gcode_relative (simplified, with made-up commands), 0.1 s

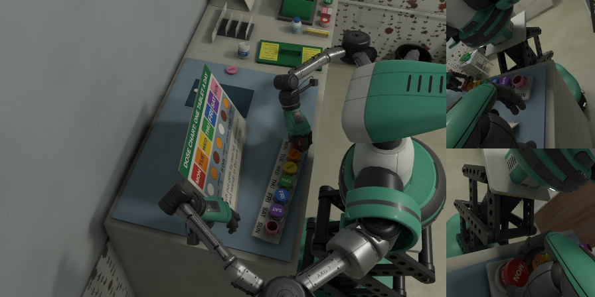R 282 -171 59, 0 1 -100, -67 75 1, 36, tips 15 21 124, 24 72 125, 6 72 125, -10 43 56, -22 42 51. L 452 250 122, -1 0 -100, 86 51 -1, 50, tips 15 -14 124, 24 -79 125, 6 -79 125, -10 -40 66, -22 -39 59. Base. Camera 335 755 1172, 13 -59 -79, -97 -25 2

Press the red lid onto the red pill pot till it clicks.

T1 G91 G1 X0.1 Y-0.2 Z0.9 A0.0 B0.0 C0.0 S23.2
T1 M100 (thumb) -1.0 -9.1 2.1
T1 M100 (index) 1.0 4.3 0.2
T1 M100 (middle) -0.3 4.2 0.2
T2 G91 G1 X0.0 Y0.0 Z0.0 A0.0 B0.0 C0.0 S50.0
